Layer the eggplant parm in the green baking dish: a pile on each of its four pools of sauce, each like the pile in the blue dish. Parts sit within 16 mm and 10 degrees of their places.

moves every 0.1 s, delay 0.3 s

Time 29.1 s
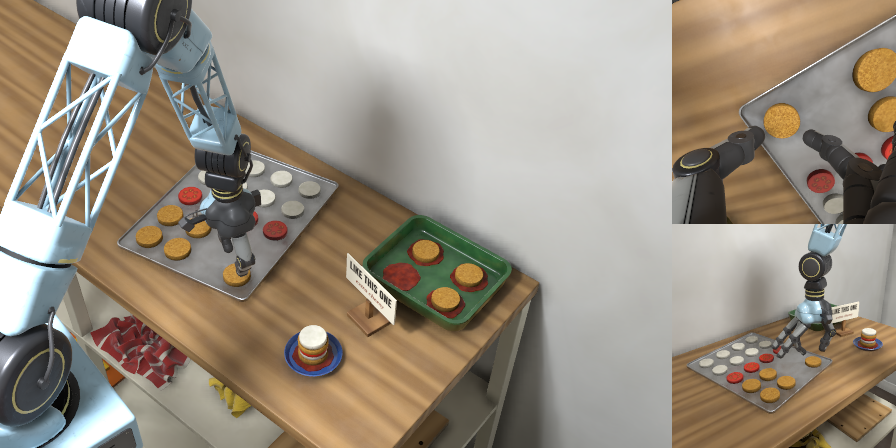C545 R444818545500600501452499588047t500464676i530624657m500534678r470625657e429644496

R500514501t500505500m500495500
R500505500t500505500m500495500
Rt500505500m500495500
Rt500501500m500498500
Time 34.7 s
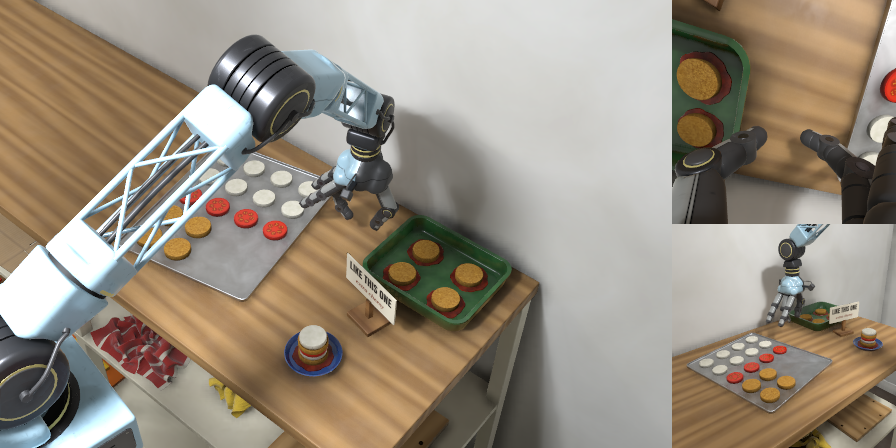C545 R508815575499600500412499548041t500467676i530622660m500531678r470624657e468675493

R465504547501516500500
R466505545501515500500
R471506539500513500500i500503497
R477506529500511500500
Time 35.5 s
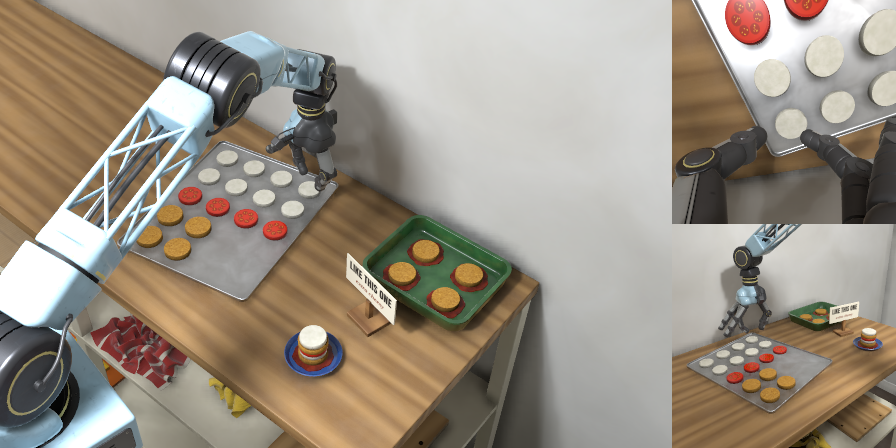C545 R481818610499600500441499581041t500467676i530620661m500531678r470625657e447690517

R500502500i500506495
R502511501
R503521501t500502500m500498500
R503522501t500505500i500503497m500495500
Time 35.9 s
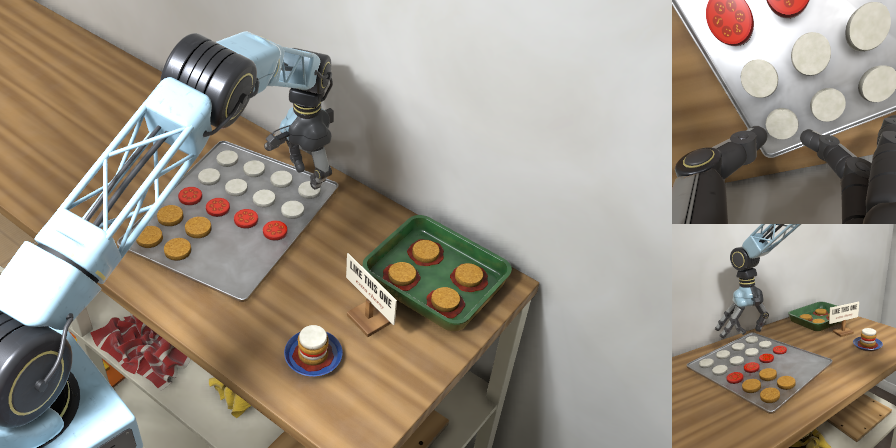C545 R480819612499600501443498582041t500467676i530618663m500531678r470624657e446690517

R501514501
R500505500t500505500m500495500
Rt500505500m500495500
R500502500t500505500
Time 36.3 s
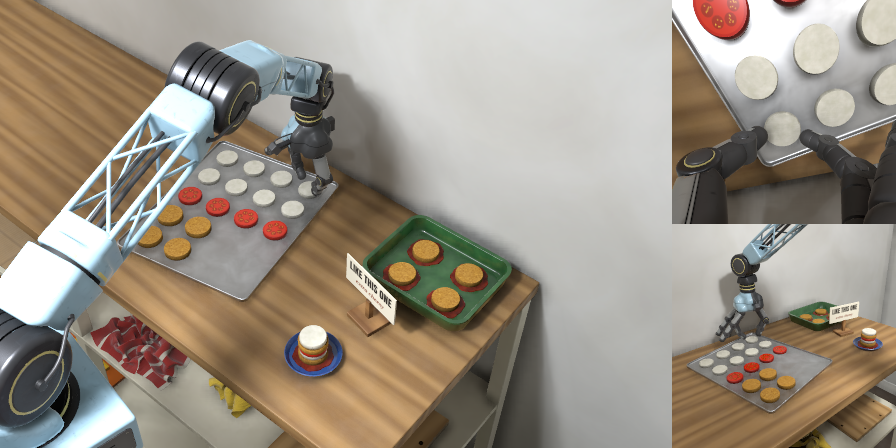C545 R480825612499600501443498582037t500469676i530624658m500529678r470625657e447695519

Rt500502499i500502498m500496498r500499501
Rt500503499i500499501m500493498r500494505
Ri500496503r500493506
R500501499i500495504m500494498r500492506
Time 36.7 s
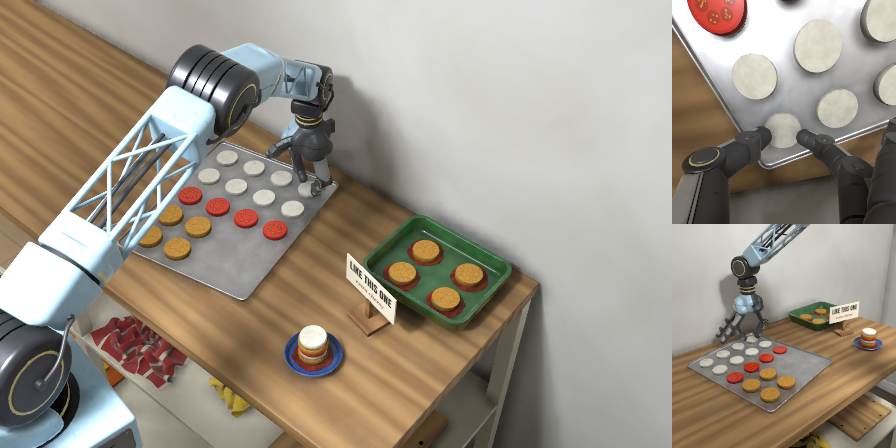C545 R481826612499600502443498582029t500473676i530622660m500525679r470625657e447696519

R500494499i500495504r500492506
R502485498i500493505r500492506
R510476491500499500500i500495504r500492505
R520473483500498500500r500492505
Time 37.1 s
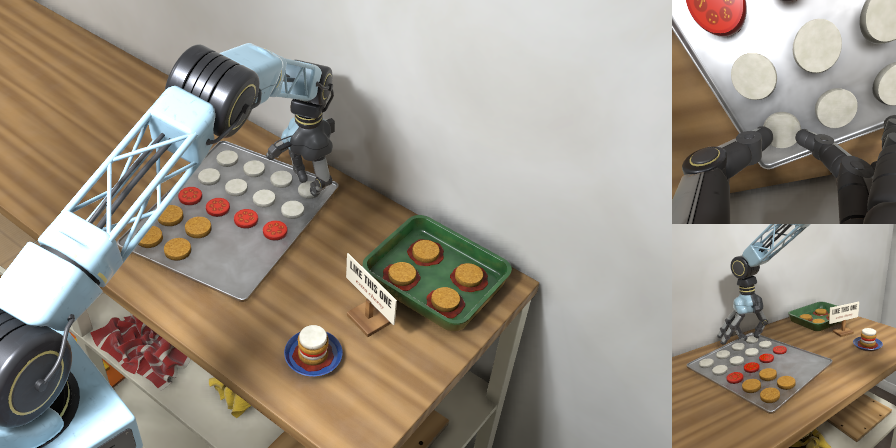C545 R480826612499600501443498582027t500474675i530617664m500524678r470617663e447696519

R532476474500497500500i500498501r500492505
R540482468500497500500i500500499
R544488464500497500500
R545492464500496500500i500497502
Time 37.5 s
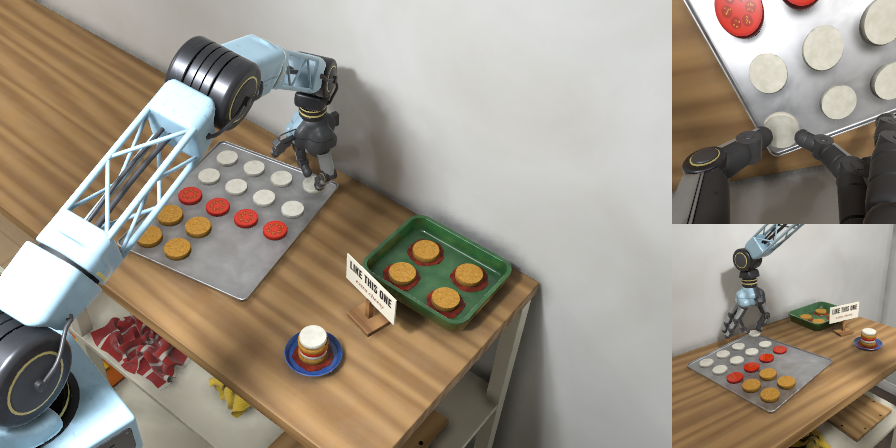C545 R484818609499600502442498581026t500474675i530612667m500523677r470608669e449690516

R545494463499496501500i500493505
R545496463499496501500
R545497463499496500500i500497502
R545497463500496499500i500500499
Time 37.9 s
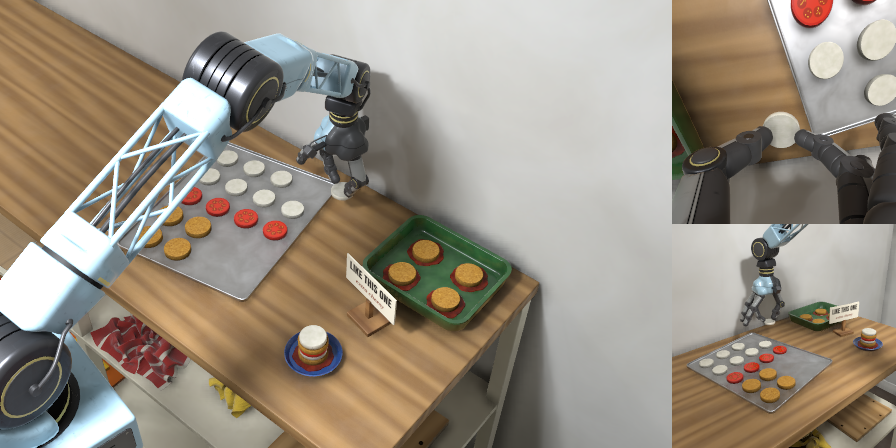C545 R501813596500600502438498578026t500474675i530611668m500523677r470603672e458683506

R545498464500496500500i500501499
R545499463500496500500i500499500
R545500463500496500500i500498501
R545500463500496499500
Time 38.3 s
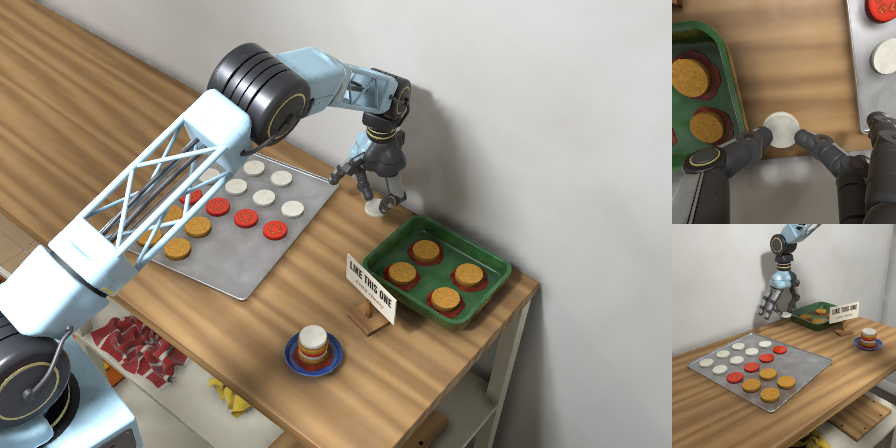C545 R520811581499600501433499574026t500474675i530605672m500523677r470603673e468682496

R545501463500496500500
R545503463499497500500
R545504463499497500500
R543503465500497499500
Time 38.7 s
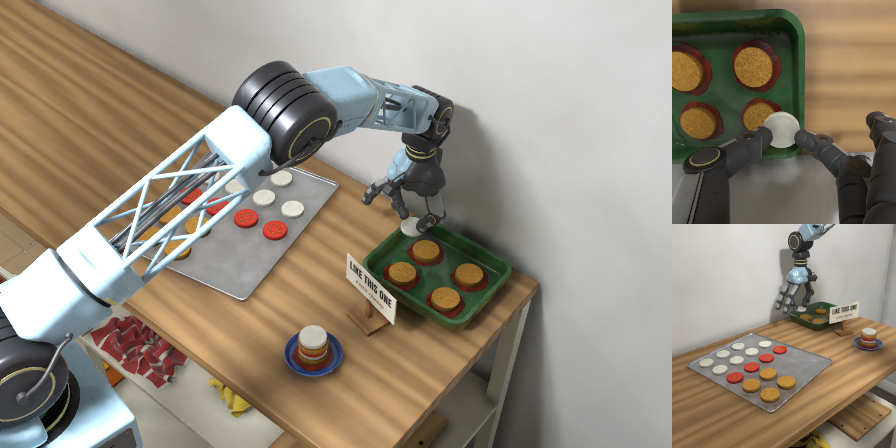C545 R538811566499600501429498570026t500474675i530604672m500523677r470603673e478683487

R538504470500497499500
R529504476500497499500
R516503487
hold
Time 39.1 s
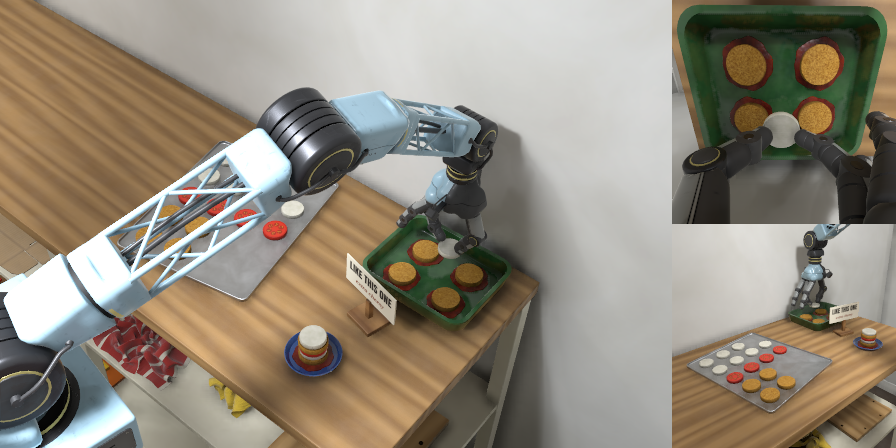C545 R557812552499600501426498567026t500474675i530603672m500523677r470603673e486689478

R500499500500500500500
hold
hold
R500514500
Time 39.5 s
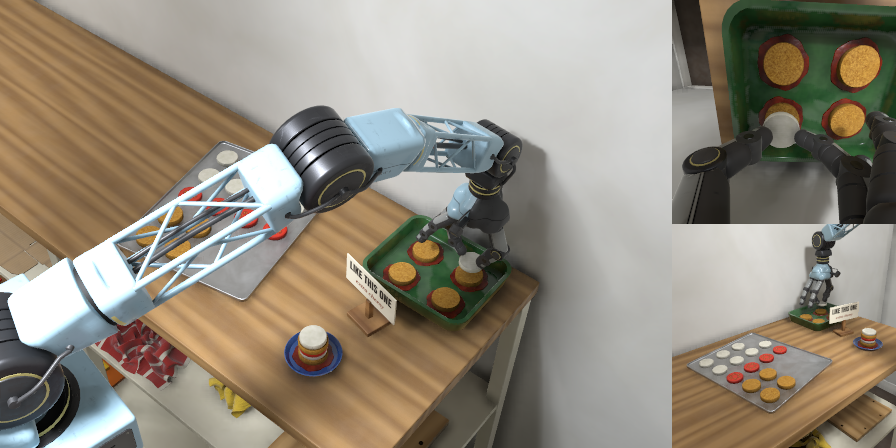C545 R565814546499600501424499565026t500474675i530603672m500523677r470603673e490692475

R501526501t500502499
R500525500t500500499i500505497m500499499r500506497
R501511500t500496500i500515491m500504500r500515490
Rt500494501i500516489m500508501r500519486
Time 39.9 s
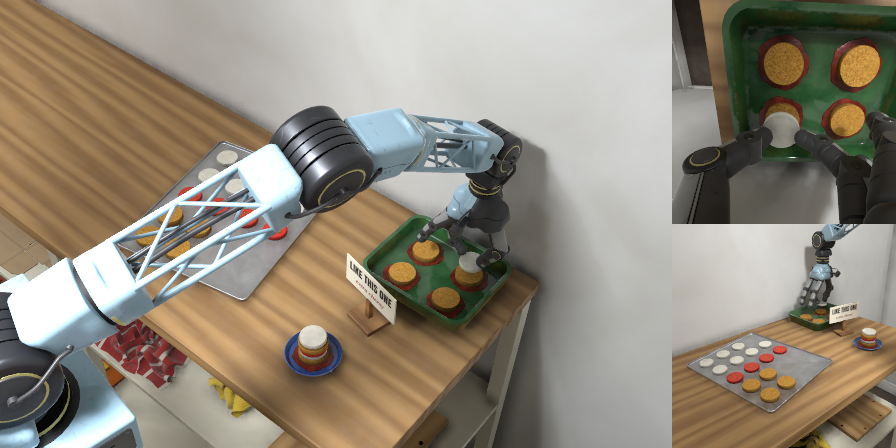C545 R565815546499600501424499565026t500474675i530603672m500523677r470603673e490693475

Rt500494501i500514489r500514489
Ri500505496r500509493
Ri500504496
R499499500t500498500i500505496
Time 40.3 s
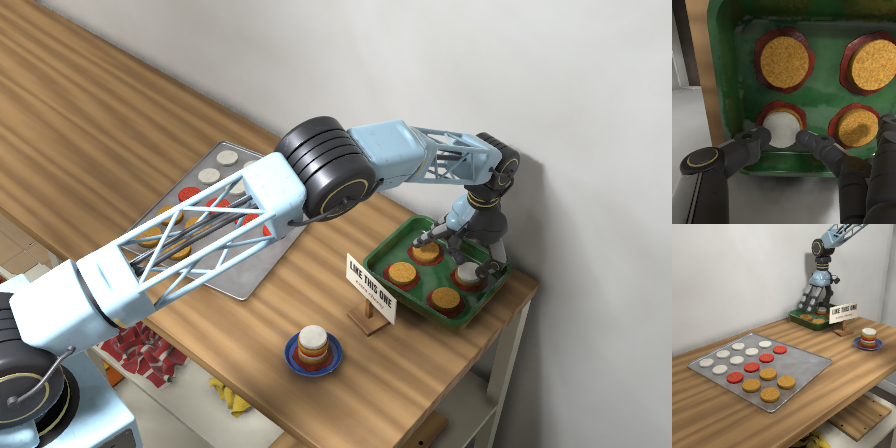C545 R565821546499600501424499565032t500471675i530617664m500526677r470615664e491698476

R500494500i500505496
R499488501i500505496
R492485506i500504496
R482488513500501500500
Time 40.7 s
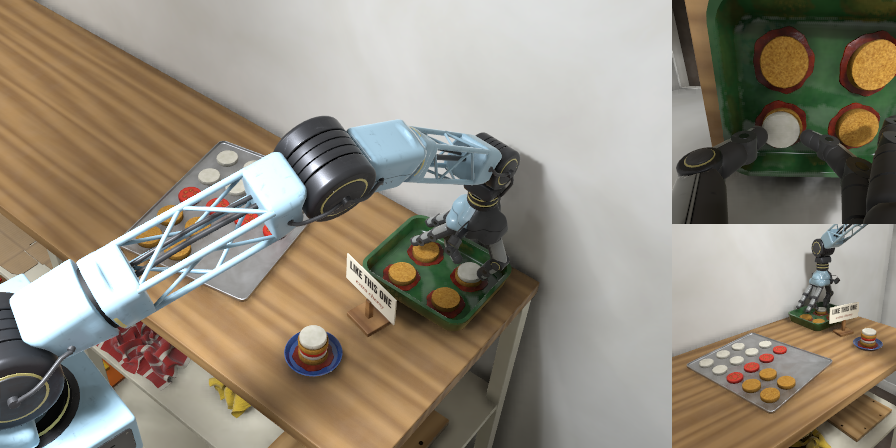C545 R565821546499600501424499565040t500468676i530618662m500530678r470625657e491698476

R470492523i500503498
R461495530500501500500i500503497
R456497534500502500500
R455498534
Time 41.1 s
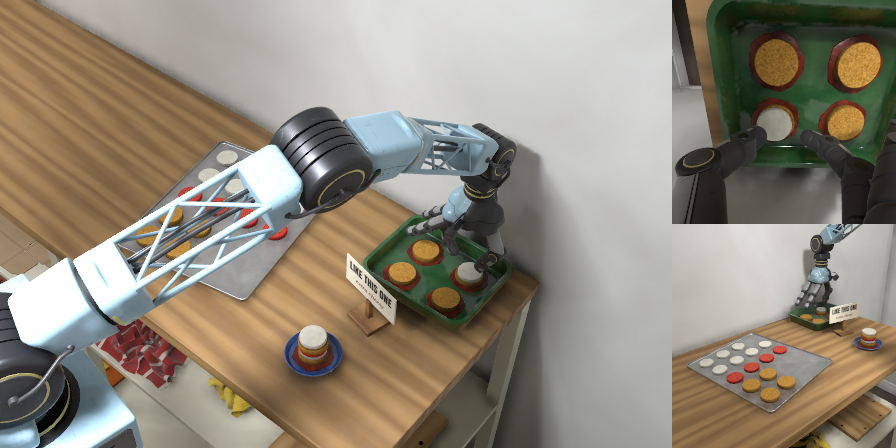C545 R562817548499600501424499565041t500467676i530622660m500531678r470625657e489693476

R456498534500502501500
R456498534500502501500
R456499534500502500500
R455499534500502500500
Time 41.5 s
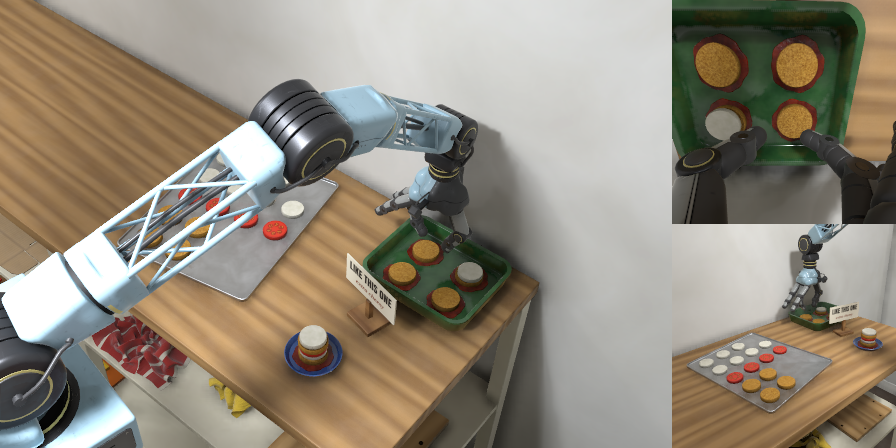C545 R545815561500600501426499567041t500467676i530624657m500531678r470625657e482687484

R455500533500502500500
R456500534500502500500
R456500534500502501500
R455500534500502501500
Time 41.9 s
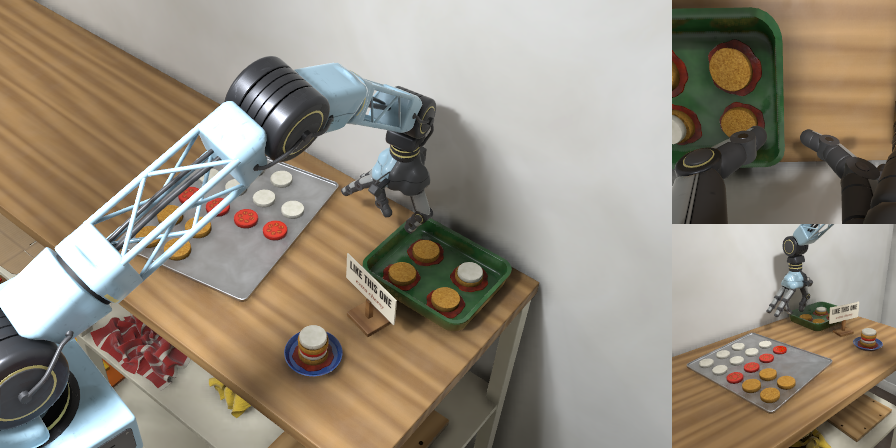C545 R527815574499600501428499569041t500467676i530624657m500531678r470625657e473683492

R456501534500502500500
R455501534500502500500
R455502534
R456502534501502500500
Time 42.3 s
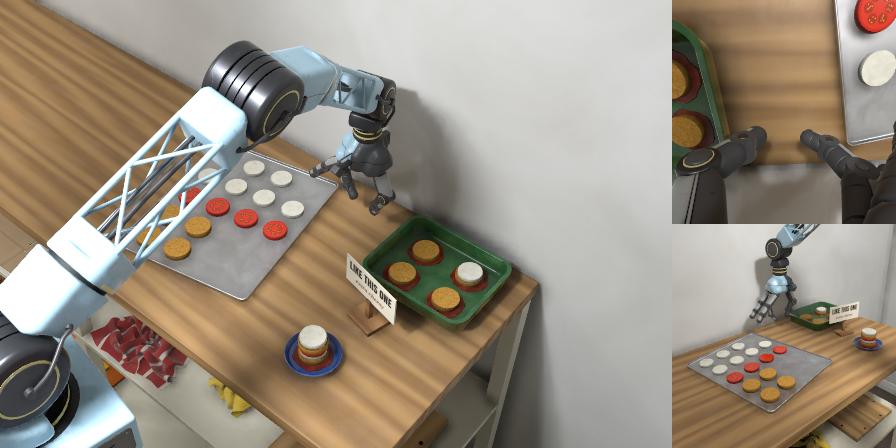C545 R509815588499600501430499571041t500467676i530624657m500531678r470625657e464683501

R456503534501502500500
R455502534500502500500
R456503533
R457504533500501500500
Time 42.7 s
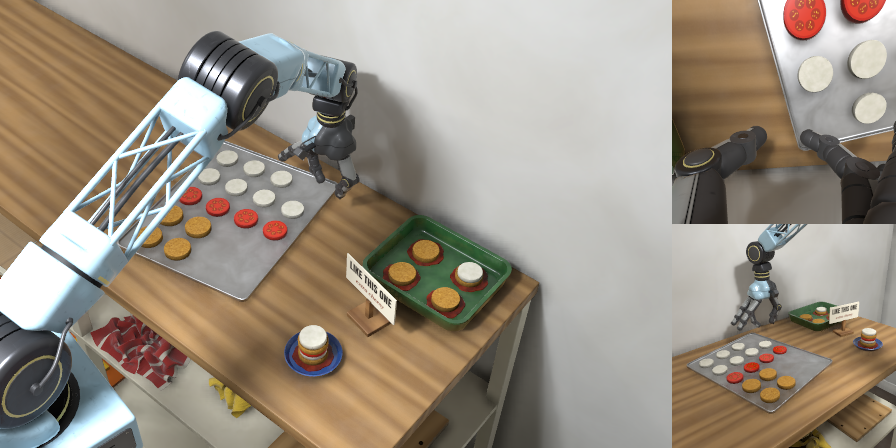C545 R490816602499600501432499573041t500467676i530624657m500531678r470625657e454685510

R462506528501502500500
R470506524
R482504514
hold
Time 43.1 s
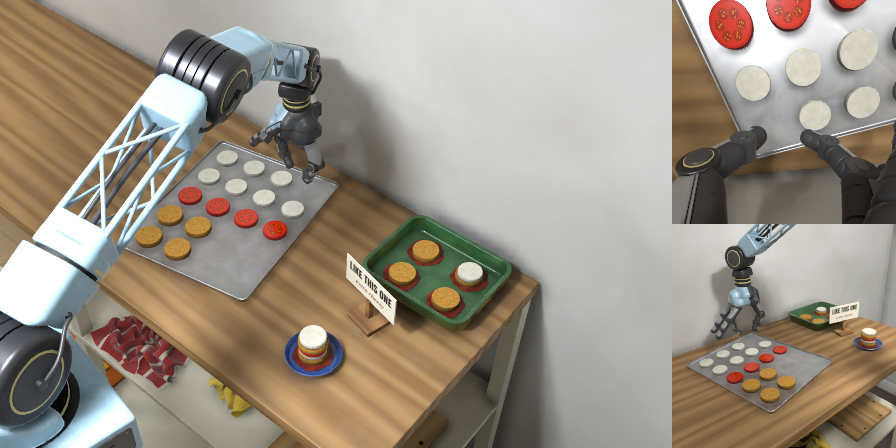C545 R472817615499600500433499575041t500467676i530624657m500531678r470625657e443690519

hold
hold
hold
hold
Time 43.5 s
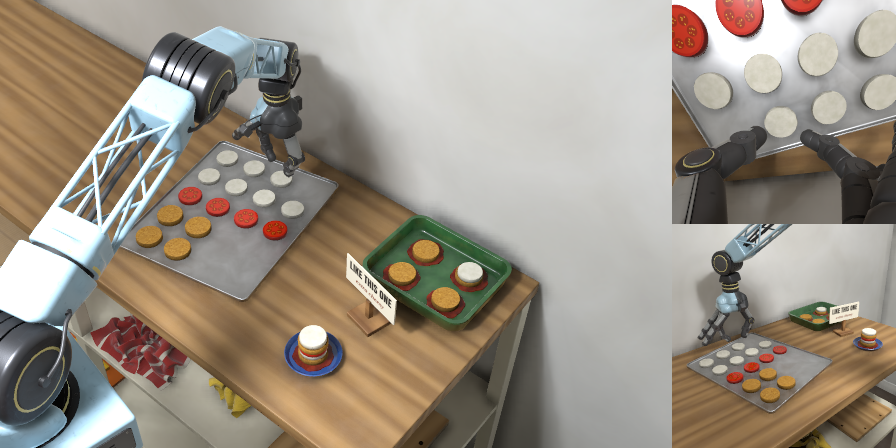C545 R463819622500600501435499576041t500467676i530624657m500531678r470625657e438693523

R501511499
R501522499t500502500m500498500
R500524499t500505500m500495500
R500514500t500505500
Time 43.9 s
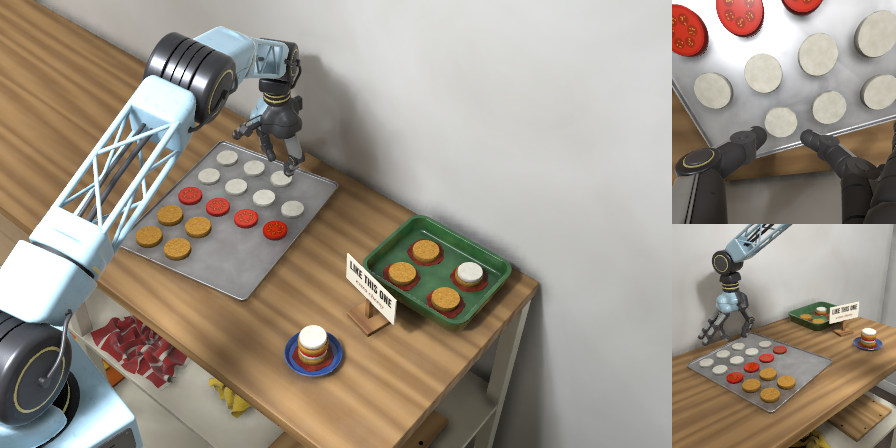C545 R463819622499600501434499576041t500467676i530624657m500531678r470625657e438693523

R500505500t500505500m500495500
Rt500505500m500495500
Rt500505500
Rt500503499i500499501m500496499
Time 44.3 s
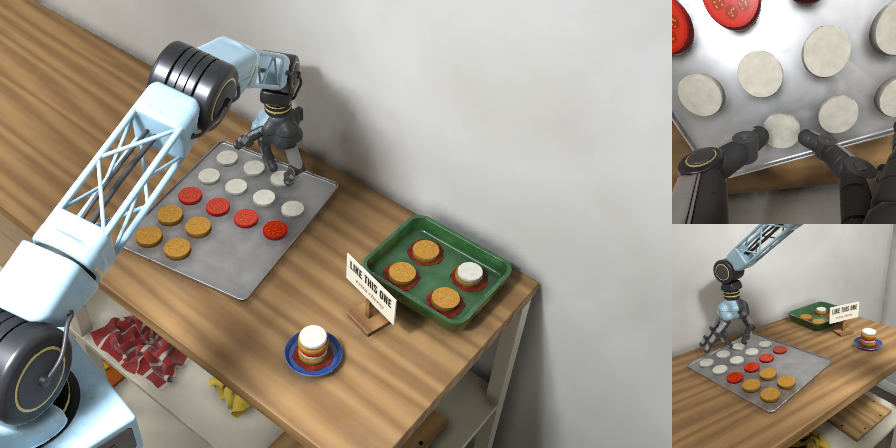C545 R464826621499600501435499576034t500470676i530624657m500527678r470625657e439698524

Rt500503499i500494505m500493498r500496503
Ri500493506r500493506
R500501499i500492506m500494498r500493506
R500494499i500492506r500492506
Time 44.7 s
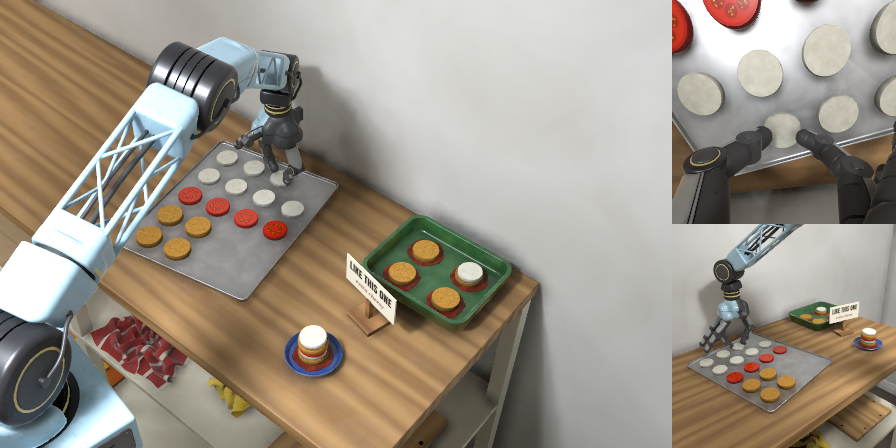C545 R464826622500600502435499576028t500474676i530624657m500525678r470625657e438698524

R501486497i500492506r500493505
R508478491i500492505
R516474482i500492505r500494504
R527478471i500493504r500494504
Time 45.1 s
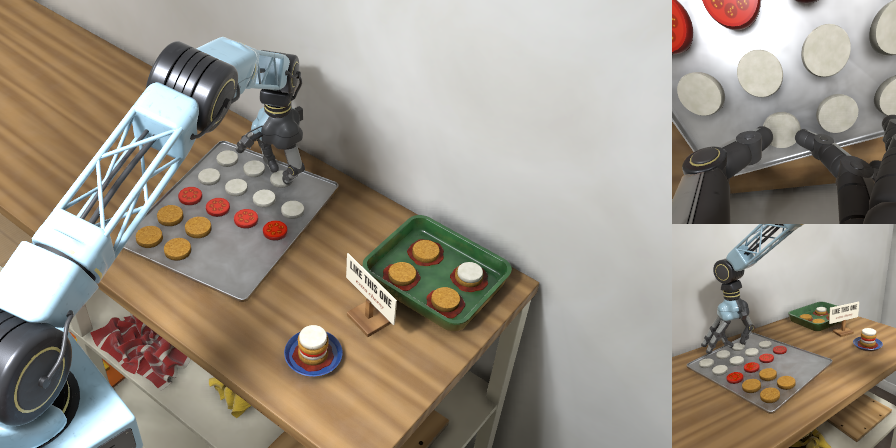C545 R464826622500600501434499576027t500474676i530615664m500524678r470617664e438698524

R534483464
R538489459
R538491459i500498501r500498501
R538493459
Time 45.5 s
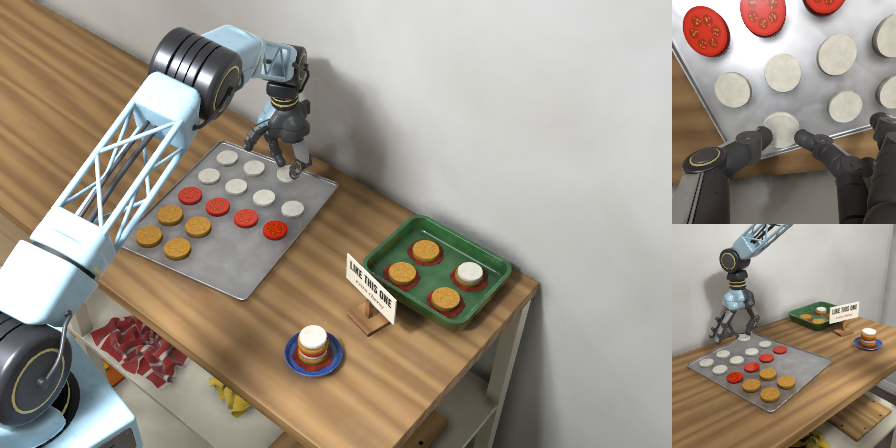C545 R469817615500600502434498576026t500474676i530606670m500523678r470609669e442688519

R538494458
R539496458r500498501
R539497458
R539498459
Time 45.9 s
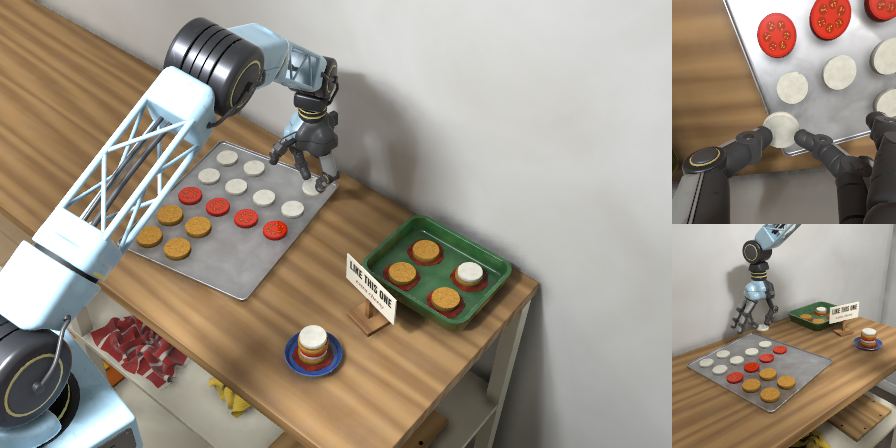C545 R485813599499600502434498575026t500474676i530603672m500523678r470606671e452678508

R538498459
R538498458e518493478
R538499459499501500500
R538499459
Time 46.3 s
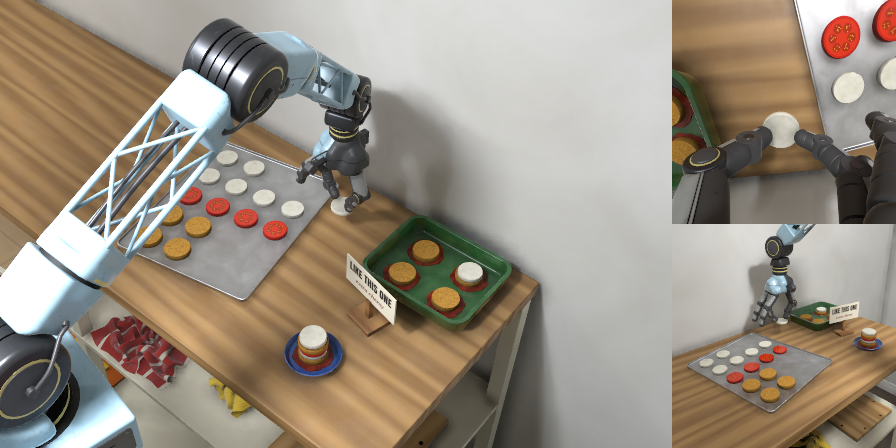C545 R501812582499600502434498575026t500474676i530603672m500523678r470604672e461673498

R539500458
R539500458
R539501458
R538502459
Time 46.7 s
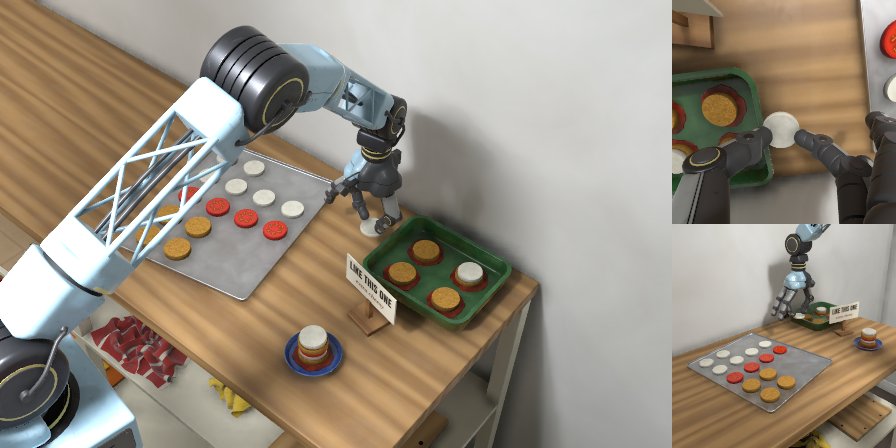C545 R517811565499600501435499576026t500474676i530603672m500523678r470604672e468670488

R538503458
R538503458
R538503460
R532503466
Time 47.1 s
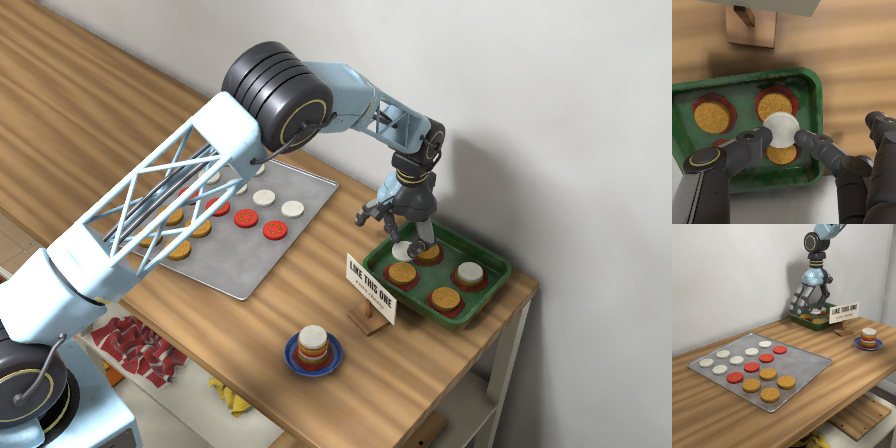C545 R533812549499600501435499576026t500474676i530603672m500523678r470604672e476670478

R524504473
R513502485
hold
R500500501
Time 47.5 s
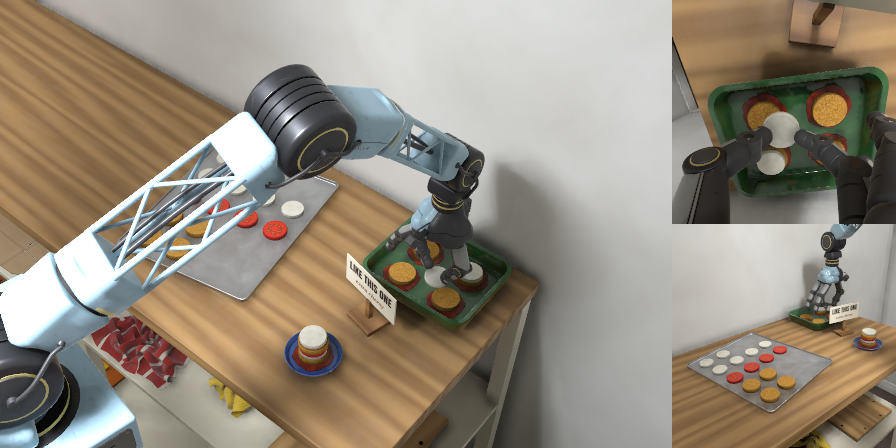C545 R548813533499600501435498576026t500474676i530603672m500523678r470604672e484672468

hold
R500502500
R500513500
R499525501r500499500
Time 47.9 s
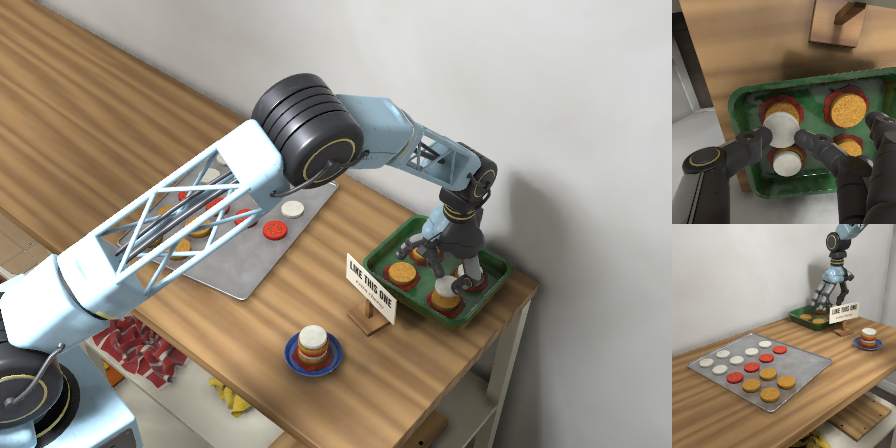C545 R551814529499600501435499576026t500474676i530603672m500523678r470604672e486673466

R499523501t500500499i500505497m500499499r500504497
R500511501t500496500i500515491m500504500r500515490
Rt500494500i500519487m500508500r500519487
Rt500494501i500515489m500508501r500516488
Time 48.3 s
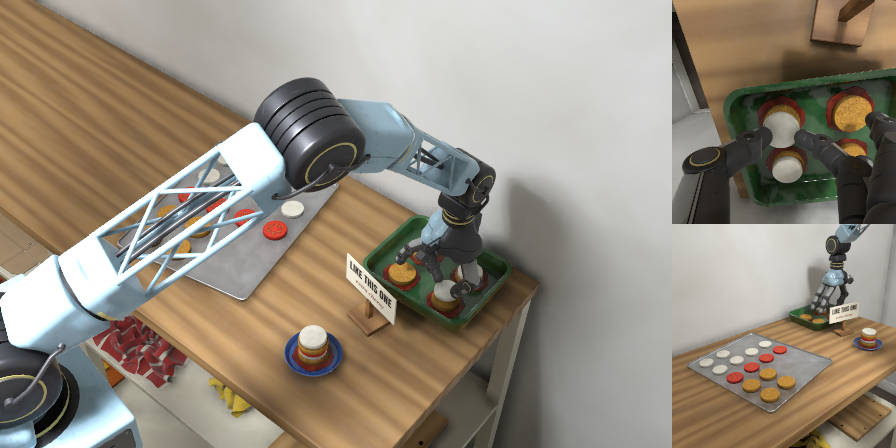C545 R551819529499600501435499576026t500474676i530603672m500523678r470603672e487676467

Ri500509493
hold
Rt500498500
R500494500
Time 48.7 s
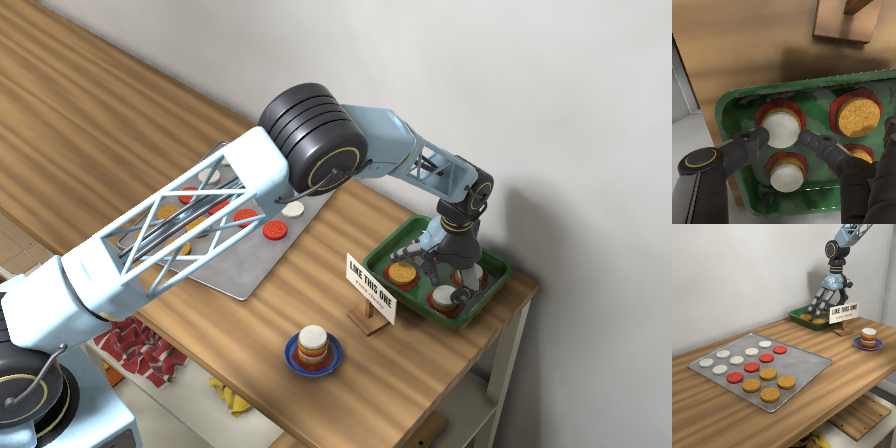C545 R551822529499600501435499576037t500469676i530621660m500529678r470621660e487678468

R500488500i500502498
R493485506
R483488514500501500500
R471492525500502500500
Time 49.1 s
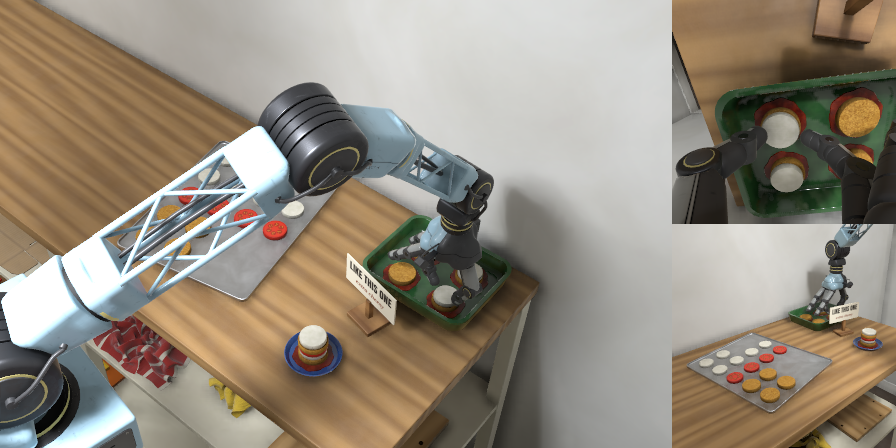C545 R551821529499600501435499576041t500467676i530623658m500531678r470624657e487678468

R463494532500502500500
R458497536500503500500
R458498537500503500500
R458498536500503500500
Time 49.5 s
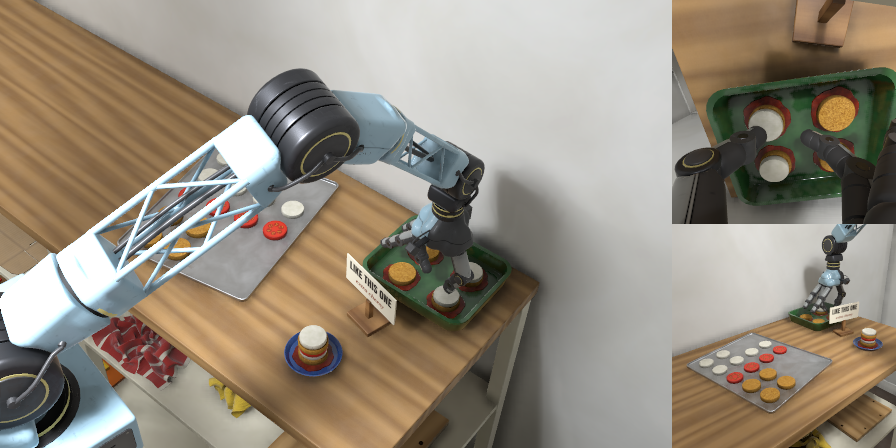C545 R545816535500600501436499577041t500467676i530623659m500531678r470625657e483673470

R457499536500503501500
R457500536500503501500
R457500537500503500500
R457500536500503500500
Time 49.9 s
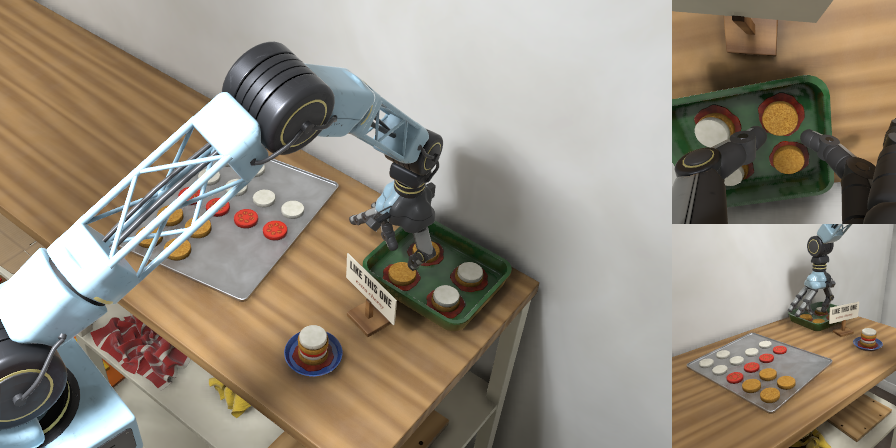C545 R528815549500600501439499580041t500467676i530623659m500531678r470625657e475669480

R457500536500504500500
R458501536500504500500
R458502536500503500500
R458502536501503500500
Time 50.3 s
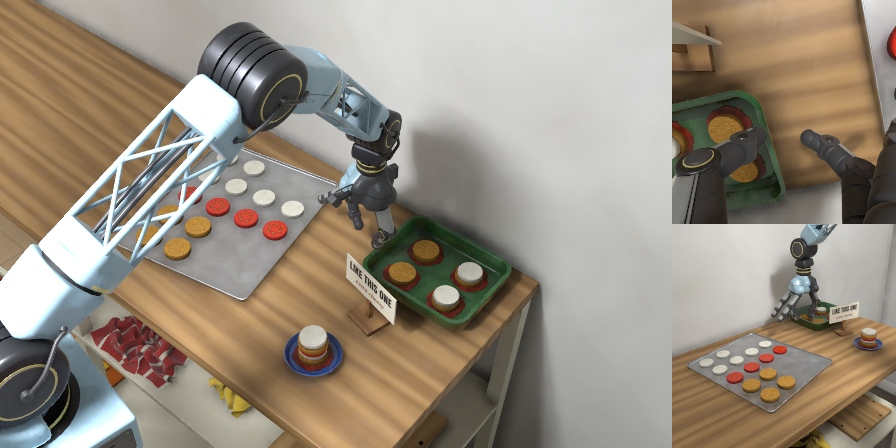C545 R510815564500600501443499582041t500467676i530623659m500531678r470625657e465668490

R458503536501503500500
R458504536500503501500
R458505536500502501500e474510525
R463506531500502500500e476509522
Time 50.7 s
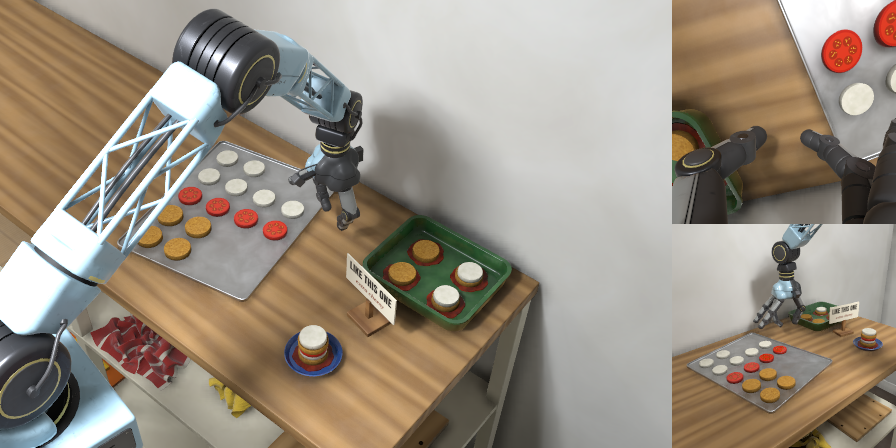C545 R493816578500600501447499585041t500467676i530623659m500531678r470625657e456669500

R470505525501502500500e481508517
R483504514e490505510
R494502505e496502504
R500500500500500500500
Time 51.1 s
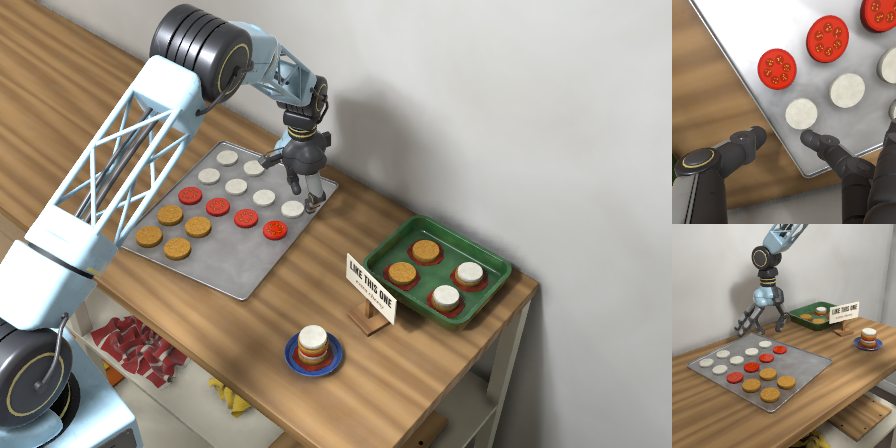C545 R476818592499600501451499587041t500467676i530623659m500531678r470625657e445673509

hold
R500500500
R500509500
R501520499t500501500i500502498m500499500
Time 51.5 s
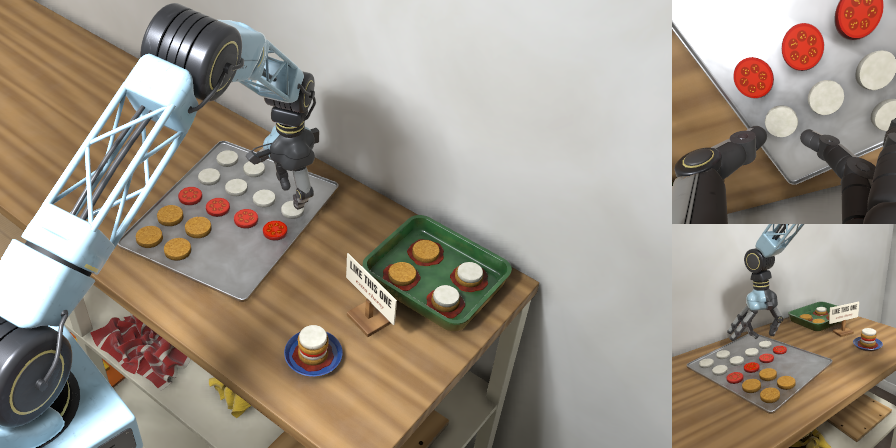C545 R472819596499600501452498588041t500467676i530623659m500531678r470625657e442674512

R501523499t500505500m500496500
R501516500m500495500
R500506500t500505500m500495500
R500502500t500505500m500495500
